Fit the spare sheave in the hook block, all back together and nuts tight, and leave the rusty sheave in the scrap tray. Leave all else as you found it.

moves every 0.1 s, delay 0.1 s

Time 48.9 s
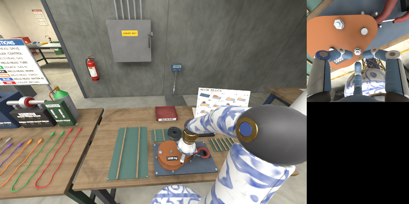C537 R547659339500600500555500416026t500479632i519510632m482511633e552536284

R499514499
R499515500
R500512500
R500509500
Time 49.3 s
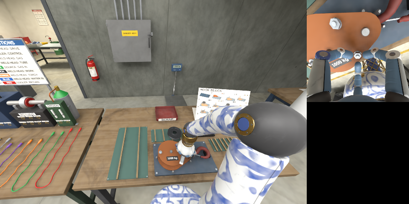C537 R547665339500600500555500416026t500479632i519510632m482511633e554538289

R500505500
hold
hold
R500500500500499500500t500503500i498499500m502498500
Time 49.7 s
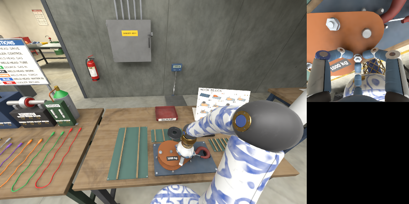C537 R547667338500600500555500416026t500479632i519510632m482511632e555539291

R500500500500498500500t500505500i496498500m504497500
R500500500500497500500
R500500500500495500500t500504500i496498500m504498500
R500500500500491500500t500503500i496498500m504498500
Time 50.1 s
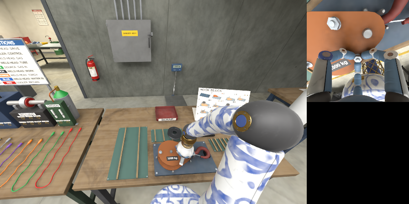C537 R547667338500600500558500419018t500484632i515509632m485508632e555539291

R500500500500487500500t500503500i496498500m504498500
R501500500500479500500t500498500i498499500m500501500
R501500500500469500500t500503498i494496496m506497496
R500500500500457500500t500509494i489493491m513494491e513503499
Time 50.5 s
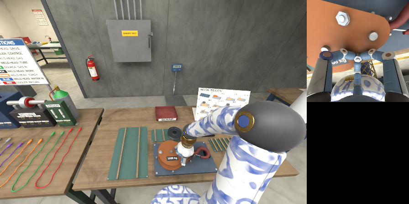C537 R547667338500600500577500436015t500484633i513508633m486507633e556539291

R500500500500449500500t500513491i485490487m518492486
R500500500500445500500t500511493i488490489m517494488
R500500500500443500500t500509494i491490491m515496490e519505499
R501500500500443500500t500510493i489489489m516495489
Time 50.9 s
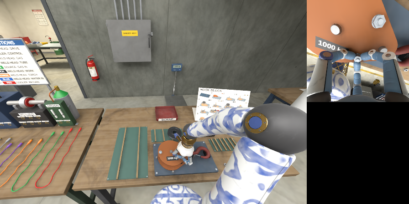C537 R547667338500600500600500507015t500485632i512509633m486506633e562540290

R501500500500443500500t500512492i487488488m517493488e523507499
R500500500500444500500t500513491i485488486m516492487
R500500500500443500500e525511500
R500500500500443499500
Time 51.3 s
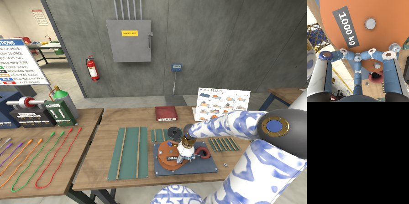C537 R547667338500600500561500579014t500484633i513508633m488507632e571543290

R500500500500443499500e527514500
R500500500500443500500
R501500500499444500500
R501500500500444499500e526518501
